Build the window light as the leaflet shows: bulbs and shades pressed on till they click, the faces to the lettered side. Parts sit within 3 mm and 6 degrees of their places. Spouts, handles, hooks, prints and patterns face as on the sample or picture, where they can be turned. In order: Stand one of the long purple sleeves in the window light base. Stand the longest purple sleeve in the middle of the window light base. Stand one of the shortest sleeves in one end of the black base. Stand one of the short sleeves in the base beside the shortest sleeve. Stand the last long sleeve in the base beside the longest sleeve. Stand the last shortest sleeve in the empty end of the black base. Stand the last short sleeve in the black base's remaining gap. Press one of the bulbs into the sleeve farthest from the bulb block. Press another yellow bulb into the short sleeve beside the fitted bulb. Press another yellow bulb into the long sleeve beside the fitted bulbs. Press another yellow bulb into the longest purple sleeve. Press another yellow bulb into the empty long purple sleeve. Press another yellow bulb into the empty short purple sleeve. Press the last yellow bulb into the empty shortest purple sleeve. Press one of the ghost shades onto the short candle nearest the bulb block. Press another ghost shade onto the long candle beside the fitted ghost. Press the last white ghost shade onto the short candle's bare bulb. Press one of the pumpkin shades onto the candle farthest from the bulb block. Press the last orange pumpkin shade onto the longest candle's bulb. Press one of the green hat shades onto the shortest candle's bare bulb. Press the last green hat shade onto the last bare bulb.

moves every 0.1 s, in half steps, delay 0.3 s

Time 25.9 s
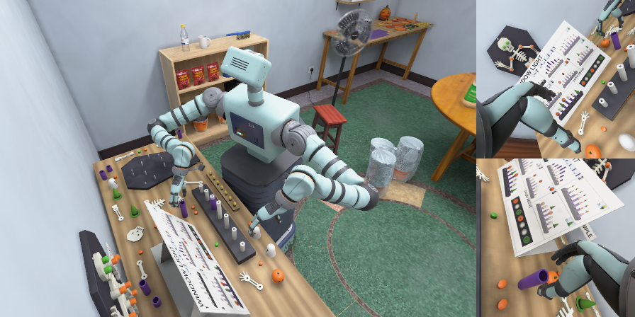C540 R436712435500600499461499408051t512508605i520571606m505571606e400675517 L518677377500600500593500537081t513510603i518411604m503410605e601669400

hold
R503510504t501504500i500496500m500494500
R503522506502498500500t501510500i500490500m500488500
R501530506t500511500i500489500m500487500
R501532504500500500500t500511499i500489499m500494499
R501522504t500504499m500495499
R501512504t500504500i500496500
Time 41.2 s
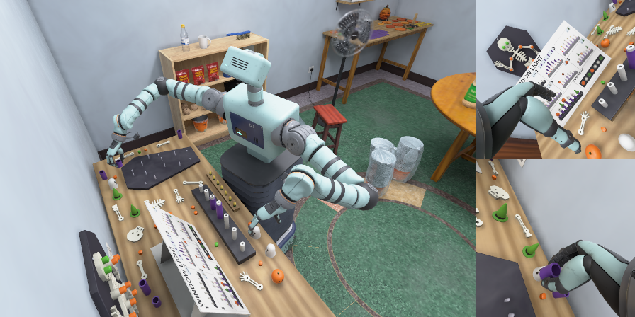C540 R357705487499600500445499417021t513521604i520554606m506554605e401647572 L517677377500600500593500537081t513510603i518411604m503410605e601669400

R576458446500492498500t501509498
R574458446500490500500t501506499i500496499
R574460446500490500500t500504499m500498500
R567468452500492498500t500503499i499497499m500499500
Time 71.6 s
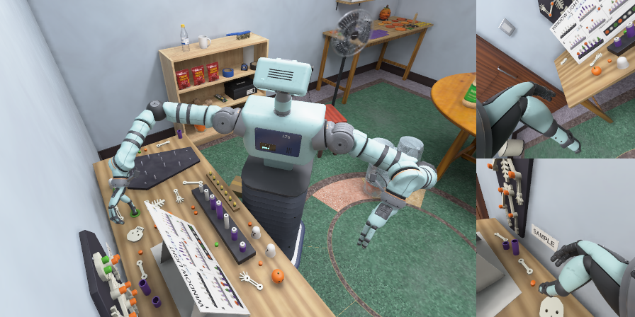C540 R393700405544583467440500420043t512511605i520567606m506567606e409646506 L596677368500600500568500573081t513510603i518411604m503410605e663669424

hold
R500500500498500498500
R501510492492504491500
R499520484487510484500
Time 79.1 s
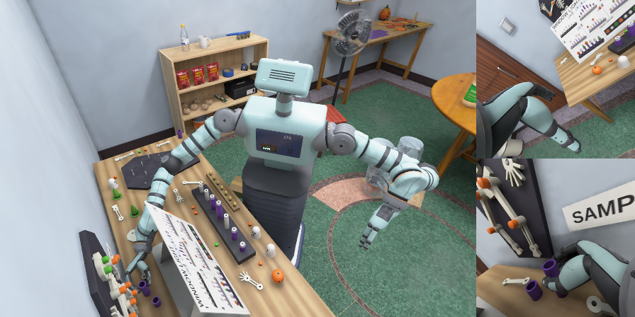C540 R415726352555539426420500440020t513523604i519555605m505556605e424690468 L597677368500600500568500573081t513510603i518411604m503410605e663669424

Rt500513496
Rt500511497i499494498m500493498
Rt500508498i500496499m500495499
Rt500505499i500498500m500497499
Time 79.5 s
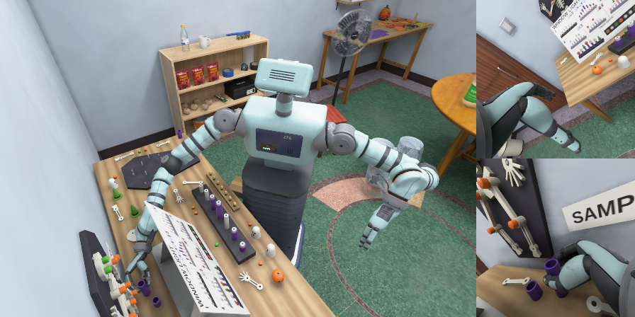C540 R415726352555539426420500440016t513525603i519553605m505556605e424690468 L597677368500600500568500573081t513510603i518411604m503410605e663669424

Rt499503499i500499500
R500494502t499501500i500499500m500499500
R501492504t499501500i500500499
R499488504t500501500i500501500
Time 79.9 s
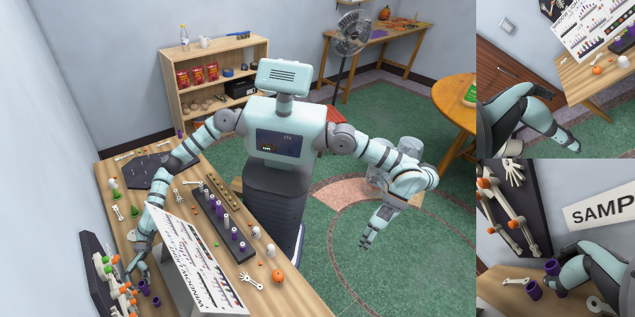C540 R415726352555539426420500440018t513524604i520554605m505556605e424690468 L597677368500600500568500573081t513510603i518411604m503410605e663669424

R499486506t500501500m500499500
R499488506
Ri500499500
hold
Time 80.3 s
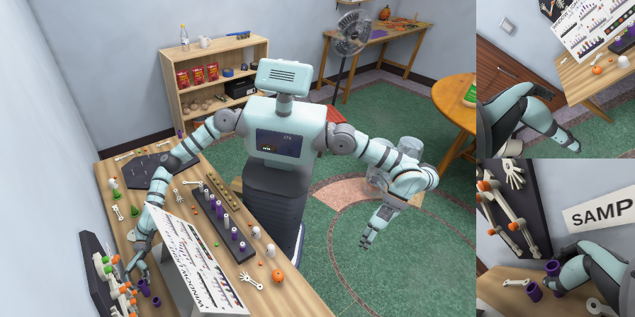C540 R415725353555539426420500440020t512523604i520554605m505556605e422688468 L597677368500600500568500573081t513510603i518411604m503410605e663669424

hold
R495492517500502502500t500501500
R485490533
R479486544
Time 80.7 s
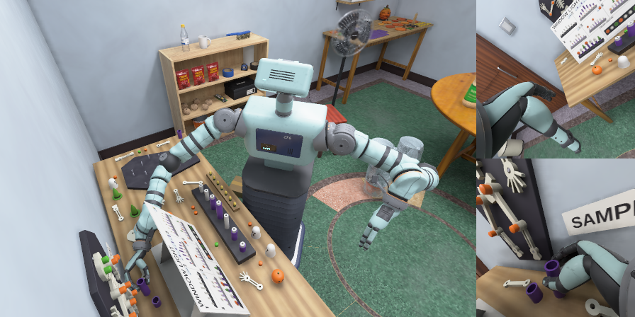C540 R415724353555539426420500440020t512522604i520554605m505556605e422687469 L597677368500600500568500573081t513510603i518411604m503410605e663669424

R476486551
R475486553500500500500
R475486553502502502500
R477488555
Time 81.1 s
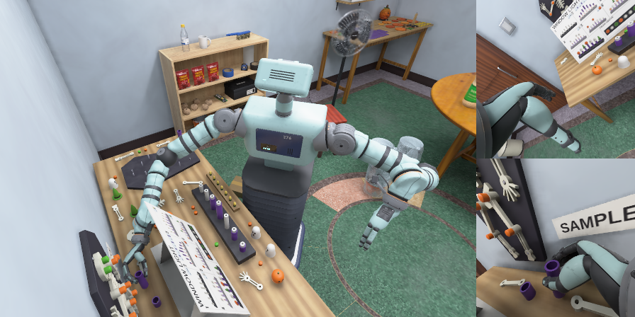C540 R410722362554540426419500441020t512522604i520554605m505556605e417684477 L597677368500600500568500573081t513510603i518411604m503410605e663669424

R477488555500504500500
R475486555502504502500
R475486557502506502500
R476488561502508502500
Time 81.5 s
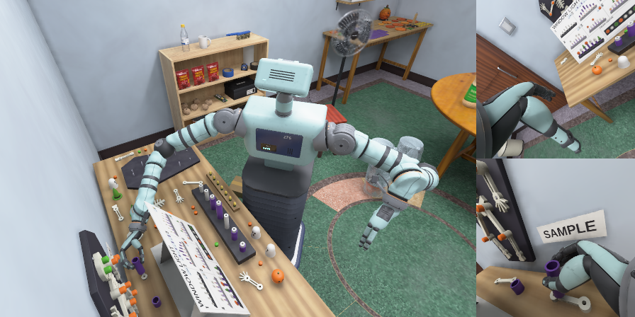C540 R405720373552541425418500443020t512522604i520554605m505556605e414680488 L597677368500600500568500573081t513510603i518411604m503410605e663669424

R477486563502508502500e490464546
R478486569505512503500e490448546
R483484574507518503500e489428543
R491484577507522503500e492416538
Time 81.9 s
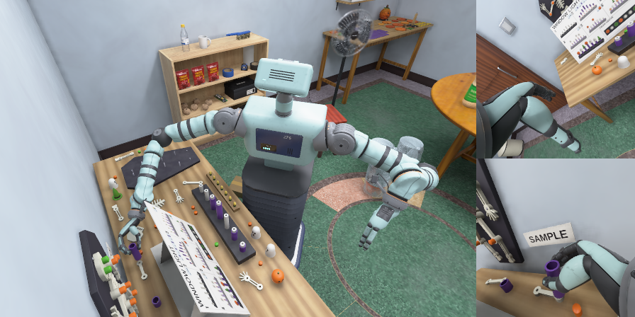C540 R399718386547543423415500447020t512522604i520554605m505556605e411672499 L596677368500600500568500573081t513510603i518411604m503410605e663669424

R499484573507522503500
R502486560507520503500
R506490544504514501500
R504494522502508500500
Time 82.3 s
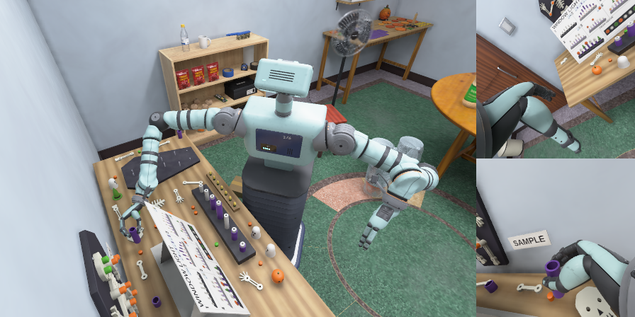C540 R396715402534548419408500462020t512522604i520553605m505556605e409655507 L596677368500600500568500573081t513510603i518411604m503410605e663669424

R501498506
Rt501501500
hold
R504496501500498502500
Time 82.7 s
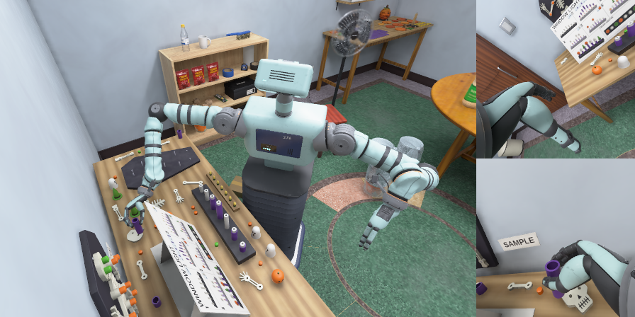C540 R396715408527550418405500469020t512522604i520553605m505556605e410649509 L597677368500600500568500573081t513510603i518411604m503410605e663669424

R511502494501494504500
R518510487503490506500t500501500
R523520482505488505500
R525528479505488507500
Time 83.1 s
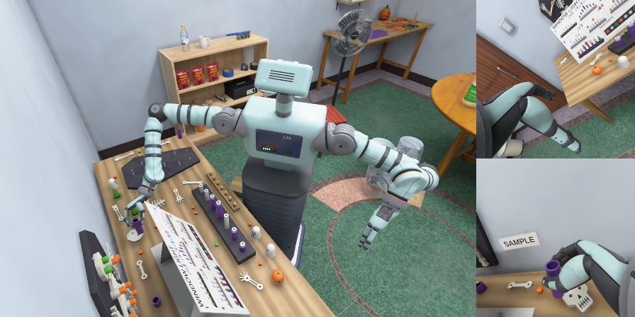C540 R397715407528551419406499467020t513522605i520553605m505556605e409650509 L597677368500600500568500573081t513510603i518411604m503410605e663669424

R520528484505490505500
R515526491503492504500
R508520497
R502514500
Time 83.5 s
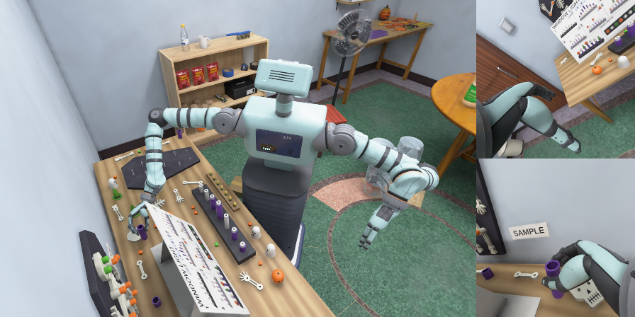C540 R402722403533555423409496459020t513522605i520553605m505556605e409656506 L596677368500600500568500573081t513510603i518411604m503410605e663669424

R500508502
R500504502
hold
hold
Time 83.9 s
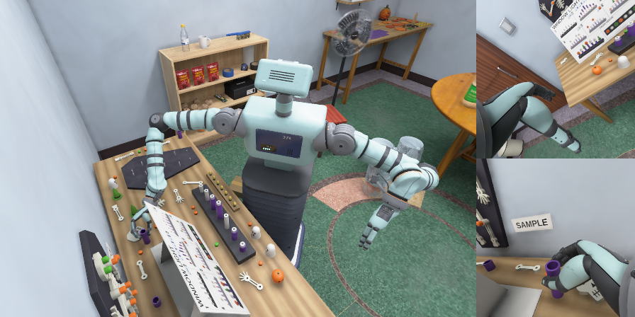C540 R403726402534556424410496457020t513522605i520553605m505556605e409660505 L597677368500600500568500573081t513510603i518411604m503410605e663669424

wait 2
Rt501500500m500499500
Rt500499500i500501500m500501500
Rt500498500i500502500m500502500
Rt500497500i500503500m500503500
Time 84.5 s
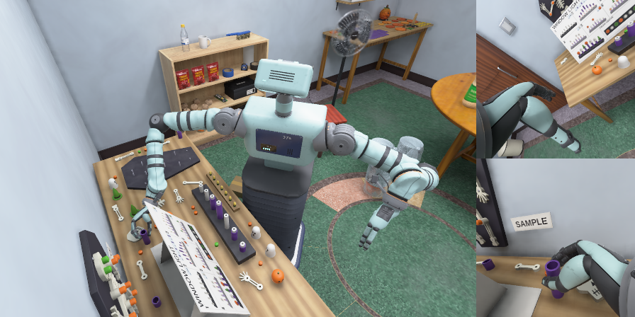C540 R403726402534556424410496457020t513522605i520553605m505556605e409660505 L597677368500600500568500573081t513510603i518411604m503410605e663669424

Rt500496500i500505500m500505500
Rt500491500i500511501m500509500
Rt499488500i500514501m500512500
Ri500511500
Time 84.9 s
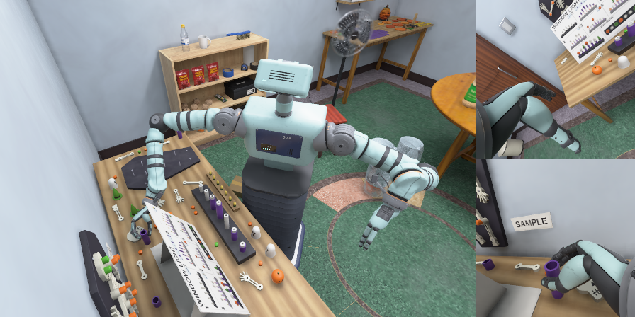C540 R403726402534556424410496457024t513520605i520556605m505558605e409660505 L597677368500600500568500573081t513510603i518411604m503410605e663669424

hold
Rt500498500
hold
hold
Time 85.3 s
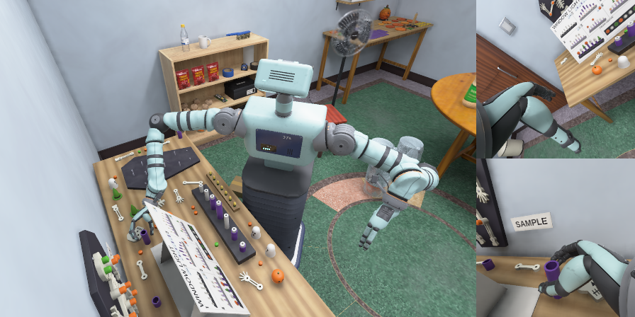C540 R403726402534556424410496457048t513509605i520569606m505570605e409660505 L597677368500600500568500573081t513510603i518411604m503410605e663669424

R500498502
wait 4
R500494502504494501500
R500492500511480504500
R498490498515470505500
R496488499517468505500
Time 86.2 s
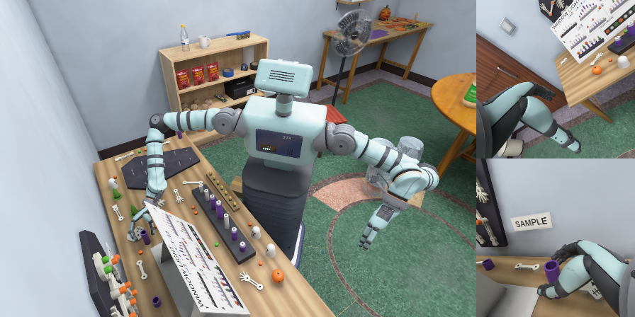C540 R403726402534556425410496456050t513508605i520570605m505571605e409660505 L597677368500600500568500573081t513510603i518411604m503410605e663669424

R498488500515468505500
R498488500514468508500
R498488500514468510500
R498486500512468512500
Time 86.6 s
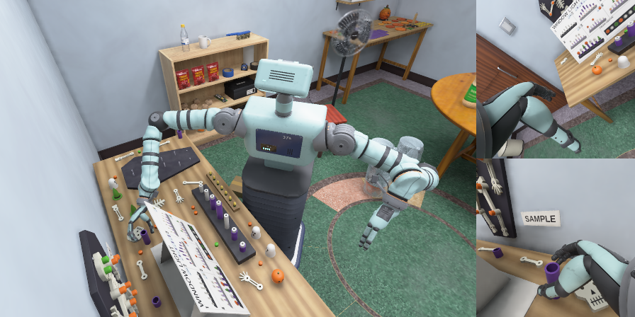C540 R403725402546565440422498438050t513508605i520570605m505571605e409658504 L597677368500600500568500573081t513510603i518411604m503410605e663669424

R500482500511468514500
R502480500513470518500
R502480500514476522500
R502478500515482526500
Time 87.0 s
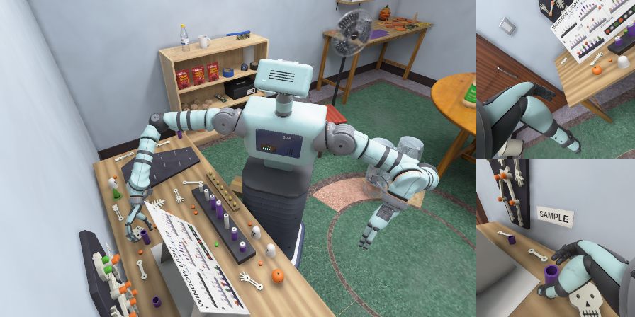C540 R402723403553574460439500420050t513508605i520570605m505571605e409660503 L596677368500600500568500573081t513510603i518411604m503410605e663669424

R504478499515484528500
R504482499515486530500
R504486499513486530500
R504488499513484530500
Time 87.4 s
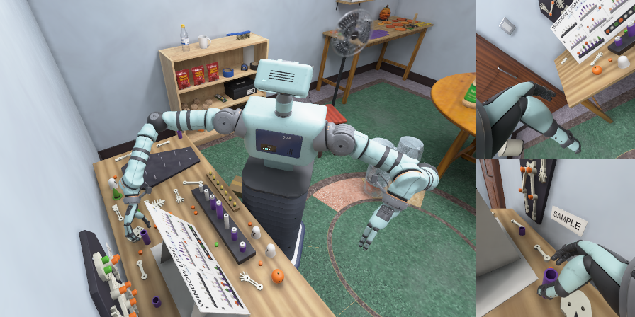C540 R402719403544587477454500411050t513508605i520570605m505571605e408653500 L596677368500600500568500573081t513510603i518411604m503410605e663669424

R504490499513484530500
R506490499511484530500
R506490499509484531500
R506492501507482531500
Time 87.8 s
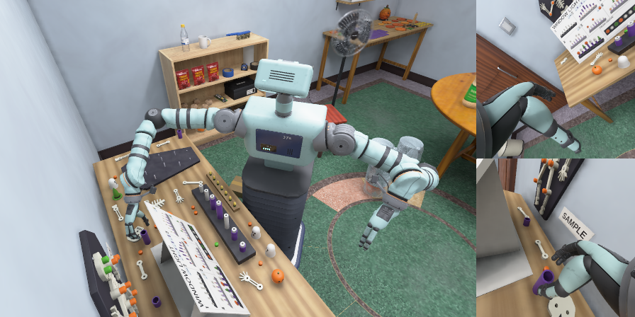C540 R402717403525596491465500406050t513508605i520570605m505571605e408650497 L597677368500600500568500573081t513510603i518411604m503410605e663669424

R504494501506486525500
hold
R502498502500498502500
hold
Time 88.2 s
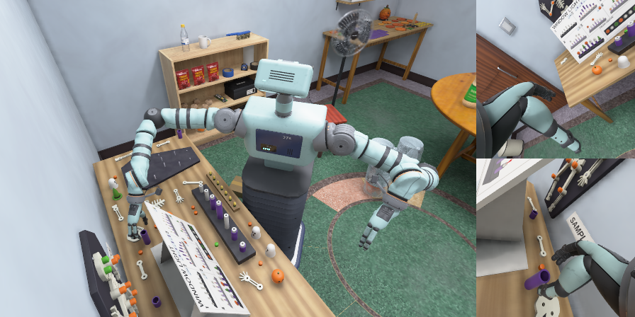C540 R403716403502600499477500403050t513508605i520570605m505571605e408649495 L597677368500600500568500573081t513510603i518411604m503410605e663669424

hold
R500496502
hold
hold
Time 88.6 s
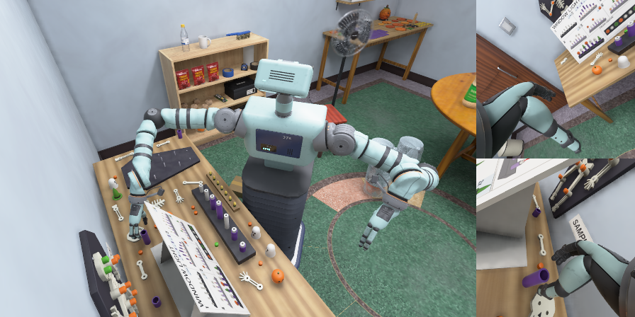C540 R403716403500600500478500402050t513508605i520570605m505571605e408649495 L597677368500600500568500573081t513510603i518411604m503410605e663669424

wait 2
R502510502t500505500i500494500m500494500
R502524502t500510500i500489500m500489500
R500530502t500511500i500488500m500488500
R500530502t500511500i500493500
R500524502t500504500i500495500m500494500
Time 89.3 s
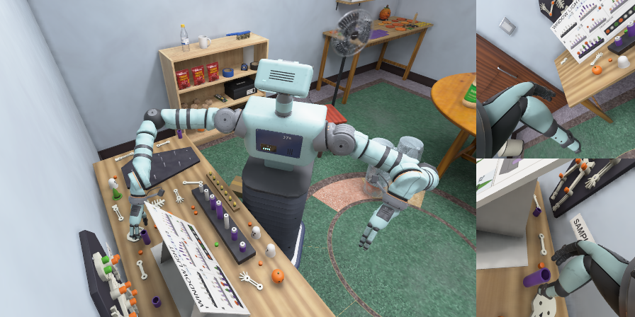C540 R403719403500600500478500402041t513512605i520565605m505566606e408650495 L597677368500600500568500573081t513510603i518411604m503410605e663669424

R500512502t500505500i500497500
Rt500504499i500497500m500497499
R502498502t500502500i500499500m500499500
Rt501506498i500497499m500497499
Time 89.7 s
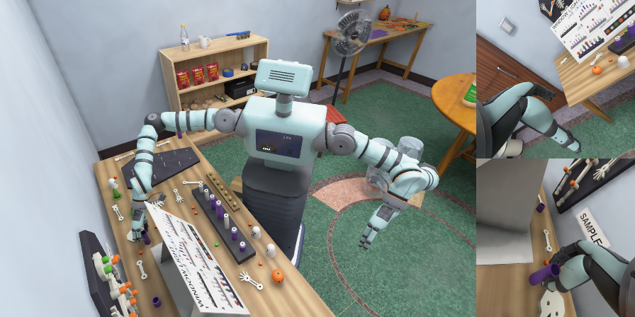C540 R403725403500600500478500402024t513520605i520557605m505557606e408653494 L596677368500600500568500573081t513510603i518411604m503410605e663669424

Rt501512496i499494498m500494498
Rt501513496i499494498
Rt501510497
R500494502t501511497i499493498m500494498
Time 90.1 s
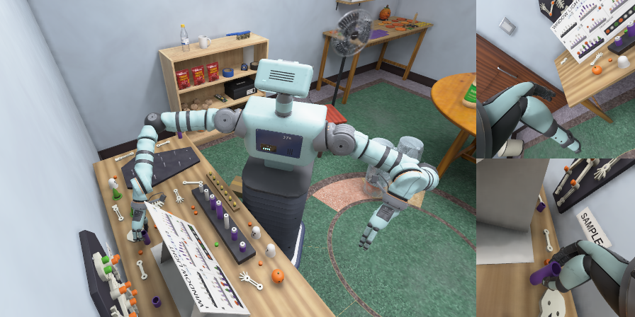C540 R403725403500600500478500402020t513523604i520556605m505555605e408653494 L597677368500600500568500573081t513510603i518411604m503410605e663669424

R501482504
R503466506498498498500t501512497
R511450514498490498500t501511497
R519442527500482500500
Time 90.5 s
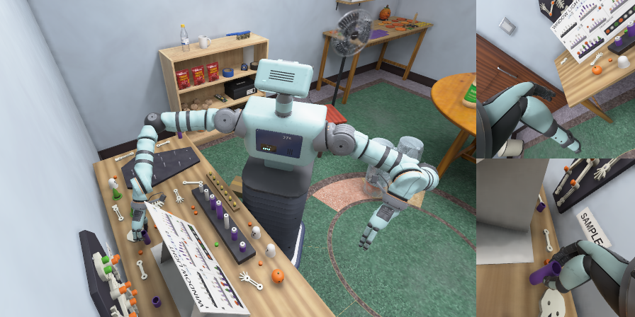C540 R403724403500600500478500402019t513524604i520556605m506554605e408653494 L596677368500600500568500573081t513510603i518411604m503410605e663669424

R533446547500476500500t501509498i499496499m500496499
R548456565500474500500t500507498m500497499
R556464574500472500500t500506499
R560472575500470498500i500497500m500498499
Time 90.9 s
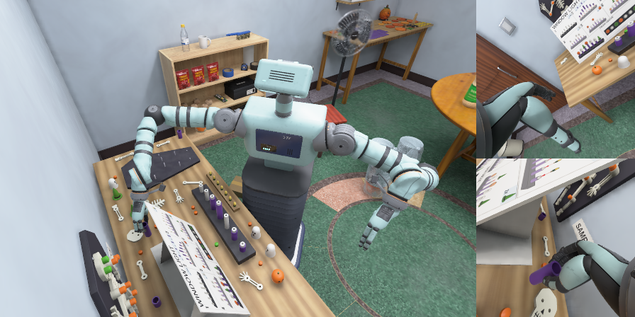C540 R407713408500600499490499400019t513524604i520556605m506554605e409643501 L596677368500600500568500573081t513510603i518411604m503410605e663669424

R567476569502470498500t500505499
R575476560502472500500
R585474536502472500500t500504499i500498499m500498499
R592472514502470498500t500502500m500499500
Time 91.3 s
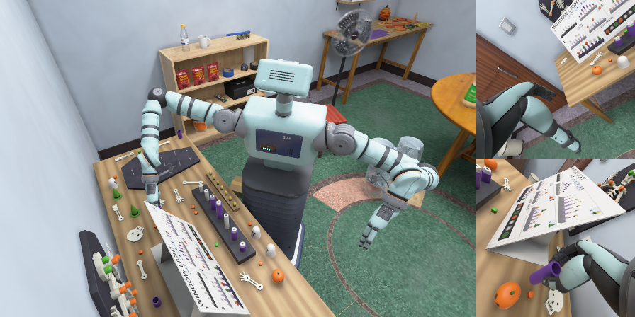C540 R420707424500600499512499401020t513523604i520556605m506555605e414629512 L597677368500600500568500573081t513510603i518411604m503410605e663669424

R592472492500470498500i500499500
R593474476500470498500t501502500
R592474470500472498500t501504499i499498500
R590474468500472498500t501503499e472556444
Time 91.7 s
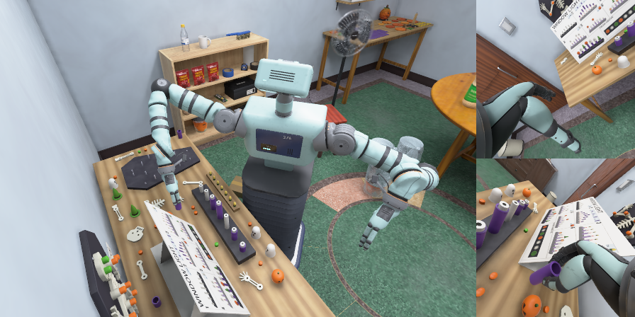C540 R439701427500600499533499406021t512522605i520556605m506555605e416626514 L597677368500600500568500573081t513510603i518411604m503410605e663669424

R591472472500470500500t500502499i499499499e476552433
R594472478500470500500
R594474479500472498500i500499500m500499500
R590476482500474498500t500505499i500497500m500498499
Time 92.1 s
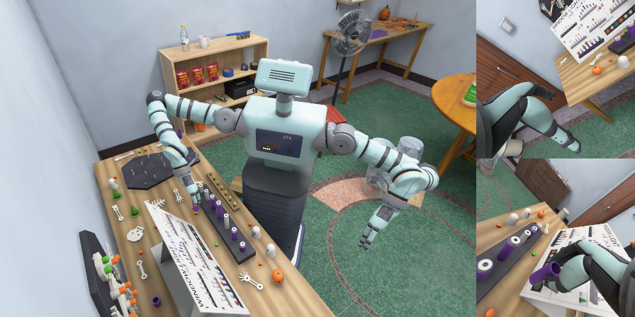C540 R459696420500600500553500415021t513522604i520556605m506555605e410637502 L596677368500600500568500573081t513510603i518411604m503410605e663669424

R581484486500476500500t501510498i500494499m499496498
R567494490500480500500t501514497i499492498m499493497
R542508497500486498500t501511497i499494498m500495498
R516520501t501508498i499495499m500497499
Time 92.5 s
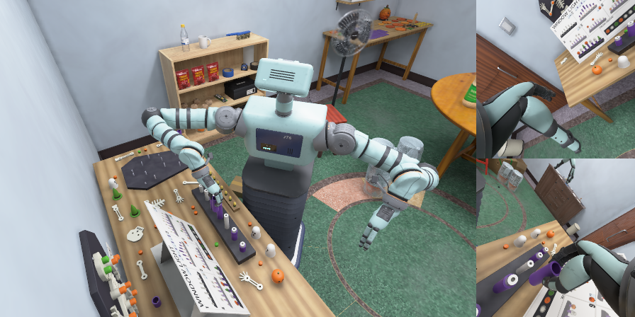C540 R478692416500600500569500428020t513523604i520556605m505554605e409646483 L597677368500600500568500573081t513510603i518411604m503410605e663669424

R502514502498498498500t500506499i499496499m500498500
Rt500504499i499497499m500499500
Rt500503500m500499500
R500498502t500502500i500498500m500499500
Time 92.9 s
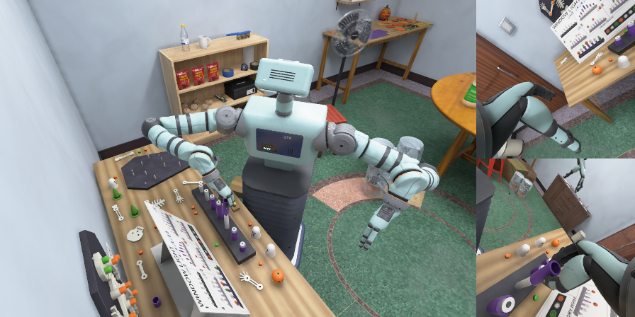C540 R484695415500600500574500432019t513523604i520556605m505554605e410651478 L597677368500600500568500573081t513510603i518411604m503410605e663669424

Rm501500500
Ri500499500
Rt500502500
hold
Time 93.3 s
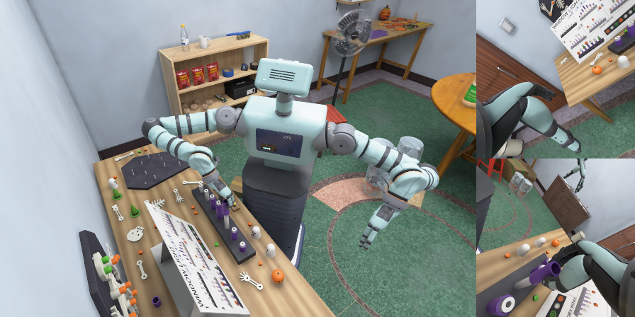C540 R484695415500600499574499432020t513522605i520556606m505554605e410651478 L597677368500600500568500573081t513510603i518411604m503410605e663669424

Rm499500500
hold
Rt501502499
R498500502
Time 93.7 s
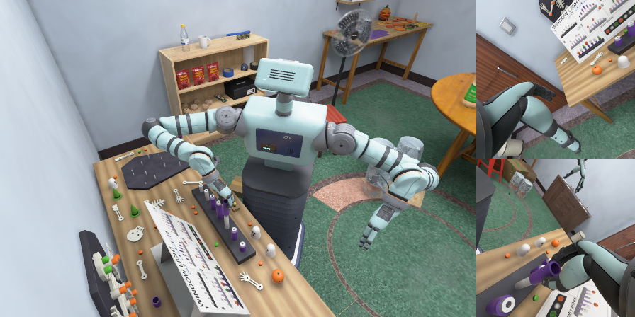C540 R484695415500600499574499432021t512522605i520556606m506554605e410651478 L597677368500600500568500573081t513510603i518411604m503410605e663669424

R496508501502500498500
R496516501503500495500
R498520500503500495500
R498520502t500501500
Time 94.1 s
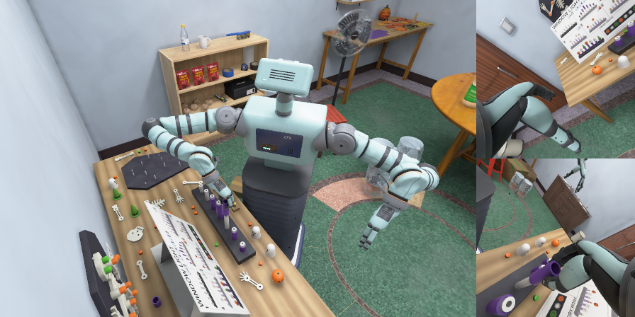C540 R484696415501600500574499432021t513522605i520556606m505555605e410651478 L597677368500600500568500573081t513510603i518411604m503410605e663669424

R500512502
hold
hold
hold
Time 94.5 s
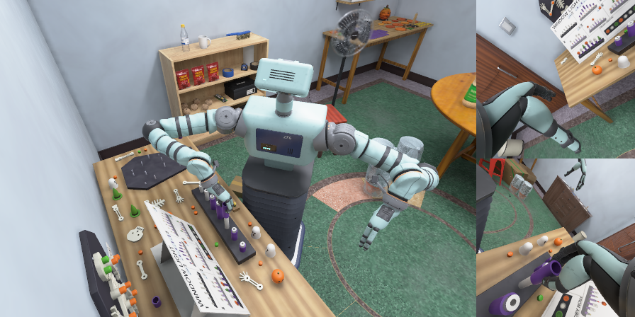C540 R484700415503600501574499432021t513522605i520556606m505555605e410654478 L597677368500600500568500573081t513510603i518411604m503410605e663669424

R498510502
R498526502
R498538502
R501546504
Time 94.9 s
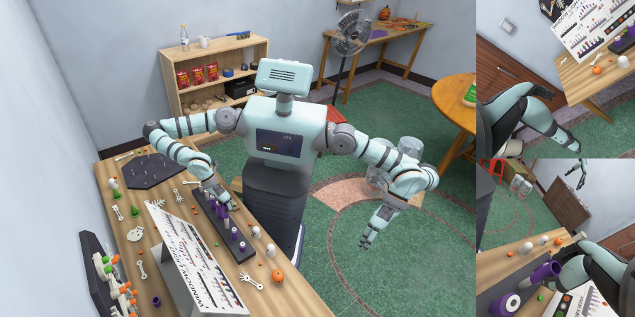C540 R484701415503600502574499432021t513522605i520556606m505555605e410655478 L597677368500600500568500573081t513510603i518411604m503410605e663669424

R501548504
R498546502
R500540502
R500532502
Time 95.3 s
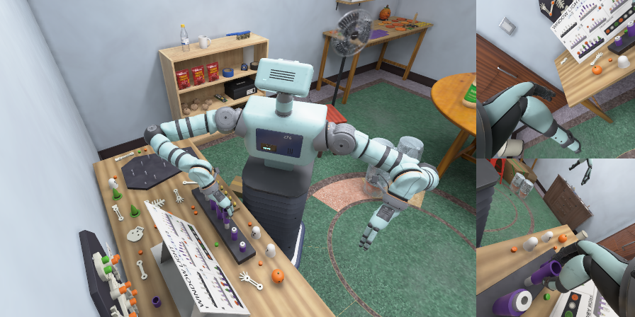C540 R483711415503600502574499432021t513522605i520556606m505555605e411661479 L597677368500600500568500573081t513510603i518411604m503410605e663669424

R498520502
R498510502
R500504502
hold
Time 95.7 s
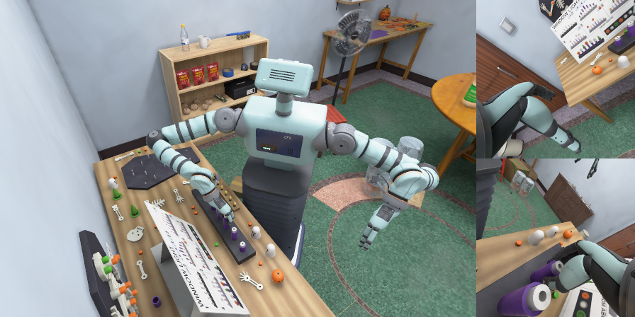C540 R483719415503600501574499432021t513522605i520556606m505555605e411666479 L597677368500600500568500573081t513510603i518411604m503410605e663669424

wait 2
Ri500499500
R498496502t499500500i500499500
R498494502t500499500i500501500m500501500
R500494502t500498500i500502500m500502500
R501494504t500497500i500503500m500503500
